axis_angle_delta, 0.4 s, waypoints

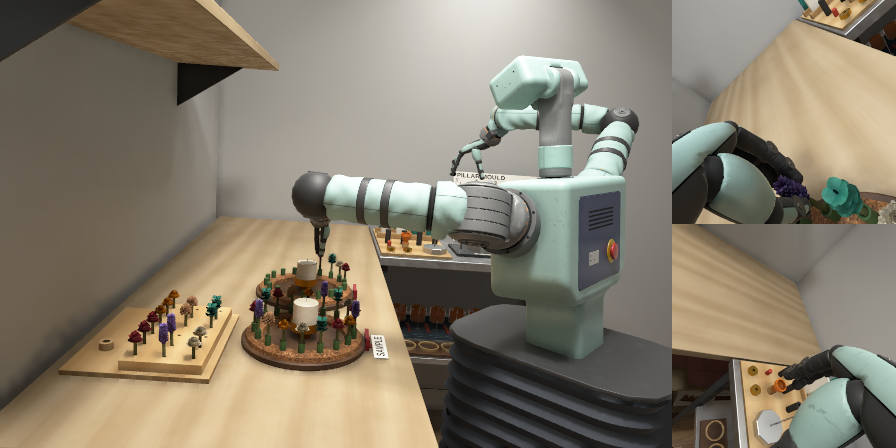R 457 -364 310, 0 0 -100, 100 0 0, 81, tips 13 -10 103, 18 89 104, 3 90 105. L 614 79 95, 3 -7 -100, -81 58 -6, 8, tips 13 -28 104, 20 -50 106, 5 -48 105. Base. Camera -383 1085 454, 67 -71 -20, -72 -69 7

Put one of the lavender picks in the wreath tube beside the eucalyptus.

right position: 0.0 0.0 0.0; rotation: -0.62 -0.78 -0.10 0.1
left position: -0.1 0.0 -0.9; gripper: 0.0; thumb: 0.0 -0.3 -0.2; index: 0.0 0.1 -0.1; middle: 0.0 0.3 -0.1
base: 0.0 0.0 0.0
